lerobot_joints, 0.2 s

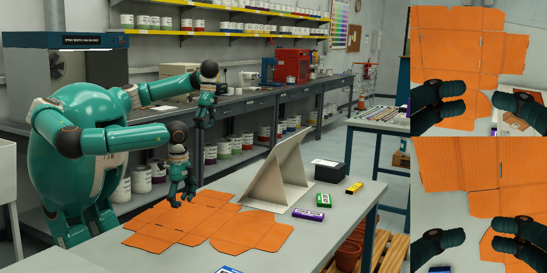R joints 83 51 -59 76 88 -90 -46, 569 -191 939, 1 13 -99, 4 99 13, 26, tips 0 -22 130, 12 21 131, -12 21 131. L joints 104 61 -65 96 108 -97 -29, 470 144 1101, -1 -11 -99, 1 99 -11, 26, tips 0 22 130, 12 -21 130, -12 -21 130. Torso joints 469. Base. Camera 1191 -1236 1438, -45 86 -23, 89 47 1
{"right_j1.pos": 83.2, "right_j2.pos": 51.0, "right_j3.pos": -58.8, "right_j4.pos": 76.1, "right_j5.pos": 87.9, "right_j6.pos": -89.6, "right_j7.pos": -46.4, "right_grip.pos": 21, "right_thumb_x.pos": 0.0, "right_thumb_y.pos": -22.2, "right_thumb_z.pos": 129.5, "right_index_x.pos": 11.5, "right_index_y.pos": 20.8, "right_index_z.pos": 130.7, "right_middle_x.pos": -11.5, "right_middle_y.pos": 20.8, "right_middle_z.pos": 130.7, "left_j1.pos": 104.2, "left_j2.pos": 60.8, "left_j3.pos": -64.9, "left_j4.pos": 95.8, "left_j5.pos": 108.1, "left_j6.pos": -96.8, "left_j7.pos": -29.5, "left_grip.pos": 20, "left_thumb_x.pos": 0.0, "left_thumb_y.pos": 22.1, "left_thumb_z.pos": 129.9, "left_index_x.pos": 11.5, "left_index_y.pos": -20.7, "left_index_z.pos": 130.3, "left_middle_x.pos": -11.5, "left_middle_y.pos": -20.7, "left_middle_z.pos": 130.3, "t1.pos": 469.0, "forward.pos": 0.0, "left.pos": 0.0, "turn_left.pos": 0.0}

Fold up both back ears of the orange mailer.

{"right_j1.pos": 82.4, "right_j2.pos": 50.6, "right_j3.pos": -59.0, "right_j4.pos": 76.0, "right_j5.pos": 87.3, "right_j6.pos": -88.7, "right_j7.pos": -46.6, "right_grip.pos": 20, "right_thumb_x.pos": 0.0, "right_thumb_y.pos": -22.4, "right_thumb_z.pos": 129.6, "right_index_x.pos": 11.5, "right_index_y.pos": 20.7, "right_index_z.pos": 131.1, "right_middle_x.pos": -11.5, "right_middle_y.pos": 20.7, "right_middle_z.pos": 131.1, "left_j1.pos": 103.1, "left_j2.pos": 60.6, "left_j3.pos": -65.2, "left_j4.pos": 95.3, "left_j5.pos": 107.1, "left_j6.pos": -96.1, "left_j7.pos": -30.3, "left_grip.pos": 20, "left_thumb_x.pos": 0.0, "left_thumb_y.pos": 22.3, "left_thumb_z.pos": 130.0, "left_index_x.pos": 11.5, "left_index_y.pos": -20.8, "left_index_z.pos": 130.3, "left_middle_x.pos": -11.5, "left_middle_y.pos": -20.8, "left_middle_z.pos": 130.3, "t1.pos": 468.9, "forward.pos": 0.0, "left.pos": 0.0, "turn_left.pos": 0.0}
